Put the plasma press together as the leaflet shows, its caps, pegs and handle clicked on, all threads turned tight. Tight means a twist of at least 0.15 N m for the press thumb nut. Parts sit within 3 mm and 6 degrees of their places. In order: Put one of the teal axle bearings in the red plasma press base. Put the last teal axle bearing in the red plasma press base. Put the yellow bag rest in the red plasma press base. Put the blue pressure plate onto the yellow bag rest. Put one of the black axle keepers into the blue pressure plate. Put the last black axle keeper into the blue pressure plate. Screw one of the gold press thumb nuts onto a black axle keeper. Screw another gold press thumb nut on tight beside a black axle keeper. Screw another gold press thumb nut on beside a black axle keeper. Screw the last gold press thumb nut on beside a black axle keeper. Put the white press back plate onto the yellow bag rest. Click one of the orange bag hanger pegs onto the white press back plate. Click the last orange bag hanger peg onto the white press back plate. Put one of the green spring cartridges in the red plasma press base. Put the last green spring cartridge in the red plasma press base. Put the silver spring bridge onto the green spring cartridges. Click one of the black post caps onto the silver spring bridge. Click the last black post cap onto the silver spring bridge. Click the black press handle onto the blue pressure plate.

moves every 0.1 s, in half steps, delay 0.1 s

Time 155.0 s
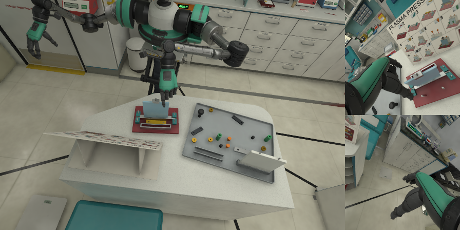C556 R343663453500600500455500411096t515488623i521606624m504606625r487607622l472604602e375670534 L500665386502600502492498600059t515504625i515404626m506456574r490460566l479461559e579630427

L615520500507474493500e565506543
L614524498509476492500i500501500
L611524498511476491500t500496501i500506501m500500499r500500499
L610528496511478488500t500499500i499500500
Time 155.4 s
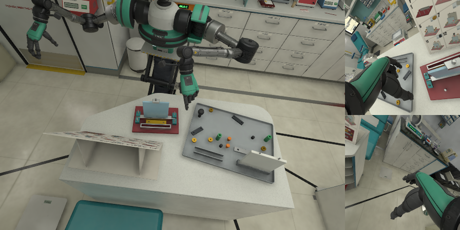C556 R343662453500600500455500411096t515488623i521606624m504606625r487607622l472604602e375670534 L526670386506599508473494596057t515504625i515406626m506456575r490460566l479461559e593632437

L609532494512482485500t500499500i500501500
L610534492512486482500t499495500i500505500m500500498r500500498l500500499
L610532492511486481500t500490501i501510501m500500497r500500497l500500497
L610530496507484481500t500501500i500497500m500500501r500500501l500500501
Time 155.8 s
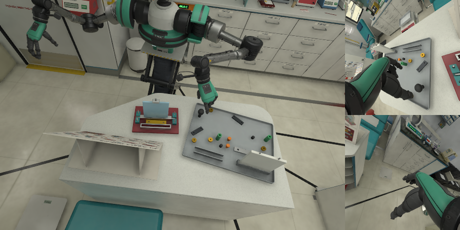C556 R343662453500600500455500411096t515488623i521606624m504606625r487607622l472604602e375670534 L547676385514597517461489591053t515501625i515409626m506456573r490460565l479461559e603635446

L610530499505482482500t500505499i500492499l500500501
L609534502505482482500
L605540507503482483500
L603548510503480483500
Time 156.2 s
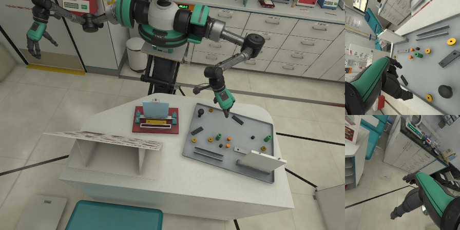C556 R343662453500600500455500411096t515488623i521606624m504606625r487607622l472604602e375670534 L575684386525593526446491584056t515502625i515405625m506456574r490460566l478461559e609637455

L600556513503480483500
L595560513502482484500
L587562514502484484500
L575558512503486486500
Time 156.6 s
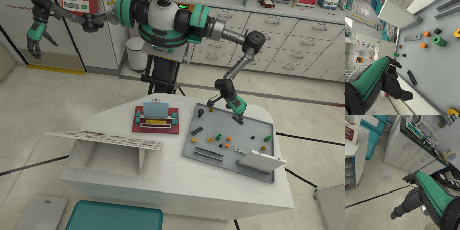C556 R343662453500600500455500411096t515488623i521606624m504606625r487607622l472604602e375670534 L595695388531590531435496576056t515502624i515405625m506456574r490460566l478461559e612638462

L554550509502490492500
L533540507501494494500
L515532504499496496500
L503526501
